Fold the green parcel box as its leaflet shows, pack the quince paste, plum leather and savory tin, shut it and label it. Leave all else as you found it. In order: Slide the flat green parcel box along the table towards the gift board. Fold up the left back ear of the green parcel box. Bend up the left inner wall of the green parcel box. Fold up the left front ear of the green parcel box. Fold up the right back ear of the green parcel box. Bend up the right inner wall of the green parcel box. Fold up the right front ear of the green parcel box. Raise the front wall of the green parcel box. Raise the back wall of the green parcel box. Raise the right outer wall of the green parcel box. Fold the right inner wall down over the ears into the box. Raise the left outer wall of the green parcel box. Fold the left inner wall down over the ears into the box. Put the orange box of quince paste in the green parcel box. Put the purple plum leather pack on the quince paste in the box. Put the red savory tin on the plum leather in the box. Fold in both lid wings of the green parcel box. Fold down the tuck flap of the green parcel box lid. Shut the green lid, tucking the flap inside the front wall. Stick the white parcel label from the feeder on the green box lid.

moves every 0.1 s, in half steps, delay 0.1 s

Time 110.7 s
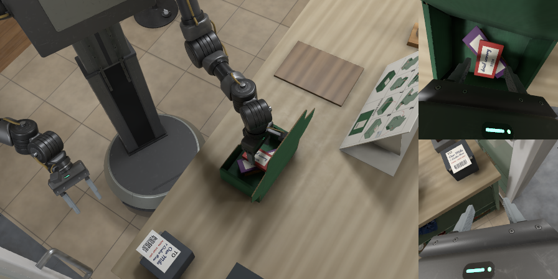C561 R386786352543569442419500441065e291736411 L517795397507600495440500420074e476748467

hold
hold
L500500500
B500500504
B500500515
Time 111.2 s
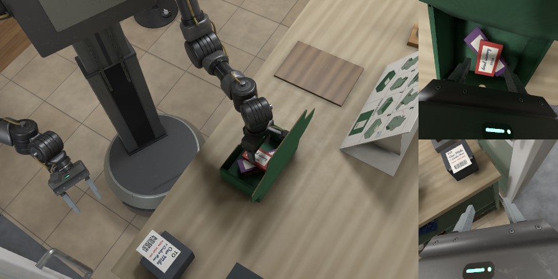C561 R386786352543569442419500441065e291736411 L518795397507600495441500420074e476748467

B500500532
R504498500 L504500502 B500500549
B500500561
L504500504 B500500569
R502500502 B500500571
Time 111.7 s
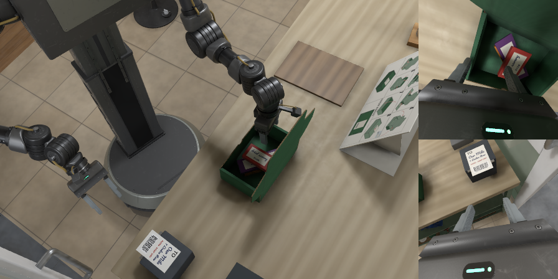C561 R409786353552569451431500428065e305736394 L531795421507600496456500410074e477748482

B500500570
R500500500 L498500500 B500500563
B500500554
B500500540
R498500500 L500500498 B500500523
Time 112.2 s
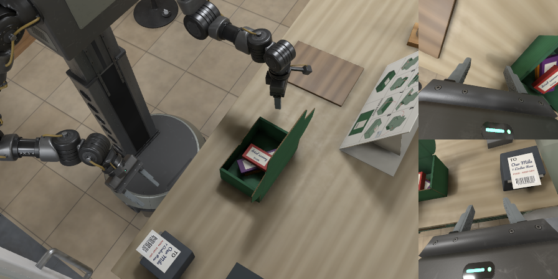C561 R436786360561570463448500415065e325737378 L540795452508600498476500403074e475748501

R496500500 L498498496
R494500497
L498500498
hold
hold
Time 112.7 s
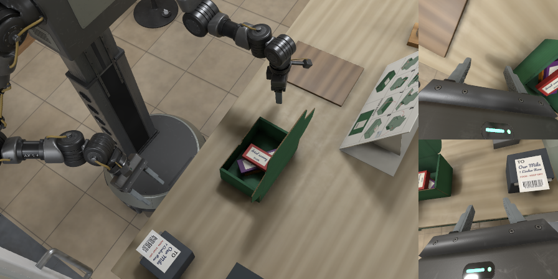C561 R436786360562569464449500414065e326736377 L540795453508600498477500403074e474748501

hold
hold
hold
R543494494497490490483 L515476495499492486473
R585486491494480479500 L533456491497484474500
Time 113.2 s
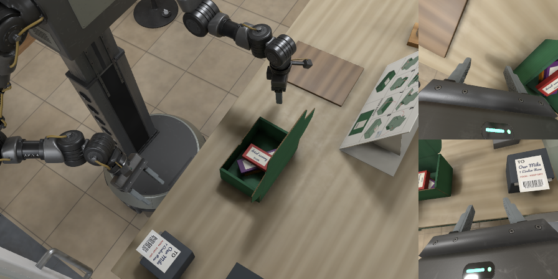C561 R439786360564568464451501413065e327737377 L541794453511599498478500402071e475748502

R612482487493474471500 L544444486494482465500
R612482487495474471500 L542448484492486465500
R612482489495474471500 L534456481488496465500
R610480489493472471500 L528464479486506464500
R607482491493472471500 L521476476483516468500
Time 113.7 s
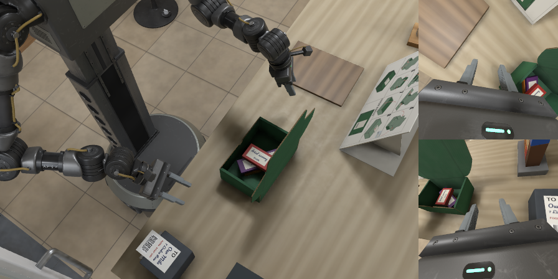C561 R466782356585548477472504404048e343740371 L550782448540591491486497401047e482747514

R607482491493474471500 L519482476481522472500
R608482489493474473500 L515488475481526474500
R608482489493474473500 L515488475481528474500
R608480489493472471500 L511492475482530476500
R599482492495474473500 L508494477482530476500
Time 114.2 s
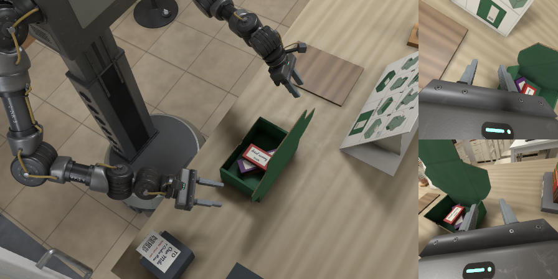C561 R493777353597525496495502400048e366741367 L554778442555577467463487408047e481748524

R563486494496484483500 L506496477482530476500e498498538
R524496498499494494500 L504496476482530478500
L504494478482530478500
L502494478482530478500
R498498500 L502496476484532478500
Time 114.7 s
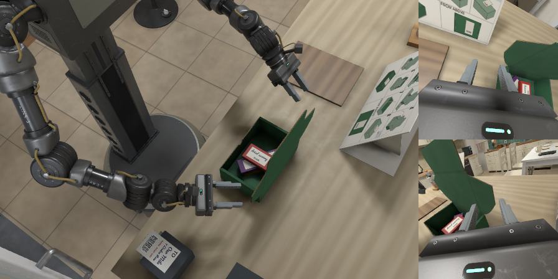C561 R501775352598517503503500400048e375740366 L555777436556559442438484423047e481747532

L502496476484532478500
L504496478484532478500
L502496478482532478500
L500494478482530478500
L498496478482530480500
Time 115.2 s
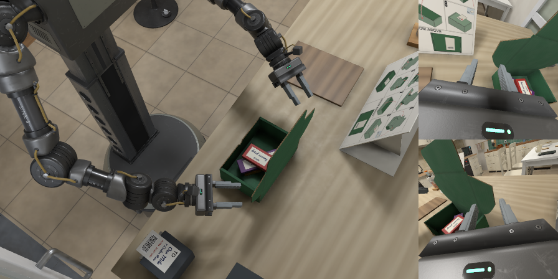C561 R501775352598518502502500400048e375740366 L555776430547540421417488445047e485745536

L498496478484532480500
L500496480484532478500
L500496480484530478500
L498496482484528480500
L499496488489520487500
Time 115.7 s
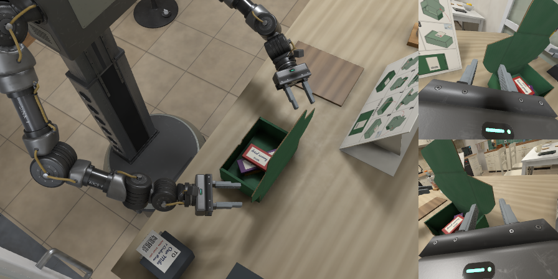C561 R501775352598518502502500400048e375740366 L555776425529520407405498470047e493741534

L498498496
hold
hold
hold
hold
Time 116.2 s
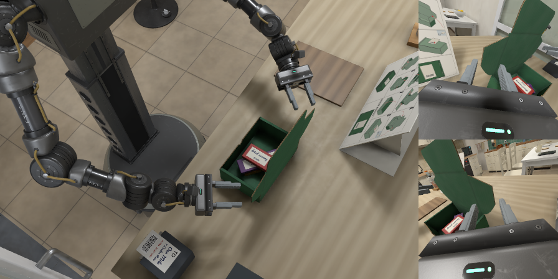C561 R501775352598518502502500400048e375740366 L555775425526518405404499473047e494740533

hold
R502500500
hold
hold
R500500500
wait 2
R532506501 L509508469
R560514502 L518514442
